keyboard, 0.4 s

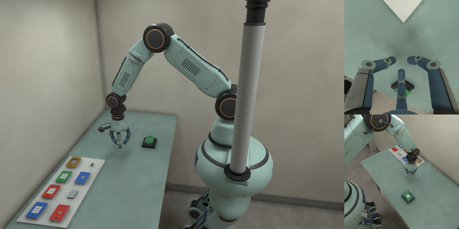R -230 662 924, 2 100 1, -14 0 99, 29, tips 0 -23 146, 20 11 145, -19 10 145. Base. Camera 739, 2 46 89, 100 -5 0

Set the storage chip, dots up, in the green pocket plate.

> a73 f8 s57 q7 z3 thumb 0 -1 1 index 2 2 2 middle -3 3 2
